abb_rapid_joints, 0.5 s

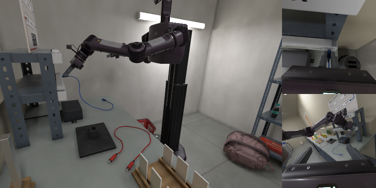R joints -33 43 46 125 -64 44 -118, 372 -248 306, 40 91 -7, 86 -40 -32, 110. L joints 68 5 -58 56 -50 -62 -75, 734 15 193, 67 9 -74, 13 -99 0, 11. Torso joints 766. Base. Camera 652 1008 374, -38 -87 -31, -92 38 4
T_ROB_R: MoveAbsJ [-33.3,43.4,46.1,125.1,-64.2,43.5,-117.9], vmax, fine, tool0;
T_ROB_R: g_MoveTo 110.0;
T_ROB_L: MoveAbsJ [68.1,5.2,-57.9,56.5,-50.4,-61.9,-75.1], vmax, fine, tool0;
T_ROB_L: g_MoveTo 11.0;
Set_torso [765.7];
Set_base [0.0,0.0,0.0];

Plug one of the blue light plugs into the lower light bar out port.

T_ROB_R: MoveAbsJ [-32.7,44.0,45.2,124.5,-63.8,43.2,-117.8], vmax, fine, tool0;
T_ROB_L: MoveAbsJ [69.4,4.4,-59.5,52.9,-47.2,-59.4,-77.2], vmax, fine, tool0;
T_ROB_L: g_MoveTo 0.0;
